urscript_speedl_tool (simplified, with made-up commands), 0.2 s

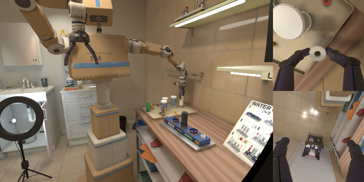R -272 14 748, 0 100 0, 86 0 52, 126, tips 0 -74 146, 0 74 147. L 431 379 1382, 0 100 0, 62 0 78, 28, tips 0 21 145, 0 -23 146. Base. Camera 1286, 0 22 98, 100 2 0

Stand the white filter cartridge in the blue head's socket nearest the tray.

right: speedl(in_tool([0.000, 0.000, 0.000, 0.00, 0.00, 0.00]), a=5)
right: rq_move(0)
right: set_thumb([0.000, 0.000, 0.000])
right: set_index([0.000, 0.000, 0.000])
left: speedl(in_tool([0.000, -0.003, -0.038, 0.00, 0.00, 0.00]), a=5)
left: rq_move(227)
left: set_thumb([0.000, 0.000, 0.000])
left: set_index([0.000, 0.000, 0.000])
set_base([0.000, 0.000, 0.00])
